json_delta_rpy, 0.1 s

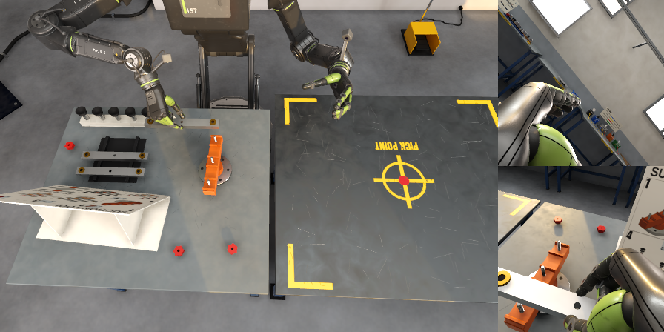R 436 -71 183, 1 50 -87, 100 -2 0, 13, tips 15 27 124, 15 67 125, 6 45 63, -10 43 56, -22 42 51. L 456 355 341, 61 -78 13, -76 -62 -17, 96, tips 15 12 123, 21 -106 124, 4 -106 125, -13 -107 122, -28 -104 102. Base. Camera 989 200 965, -45 -4 -89, -5 100 -3

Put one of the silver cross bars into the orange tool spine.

{"right": {"position": {"x": 0.6, "y": 21.9, "z": -6.0}, "grip": 0.00}}
